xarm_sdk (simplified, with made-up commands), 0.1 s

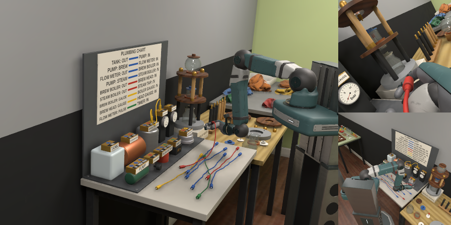R 320 -466 107, 86 -43 -26, -45 -89 -2, 12, tips 17 28 107, 17 66 108, 6 43 74. Base. Camera 1060 1523 777, -25 -93 -27, -97 24 6
arm.set_servo_cartesian([320.2, -466.1, 106.8, -175.9, -75.0, -30.8])
arm.set_gripper_position(107)
arm.move_thumb(17.4, 27.7, 106.8)
arm.move_index(17.3, 66.2, 107.6)
arm.move_middle(6.1, 43.5, 74.1)
base.move(0.0, 0.0, 0.0)

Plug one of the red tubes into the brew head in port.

arm.set_servo_cartesian([308.3, -461.2, 101.0, -175.8, -75.0, -31.9])
arm.set_gripper_position(106)
arm.move_thumb(16.8, 28.0, 107.4)
arm.move_index(17.2, 66.1, 107.5)
arm.move_middle(6.3, 43.7, 74.3)
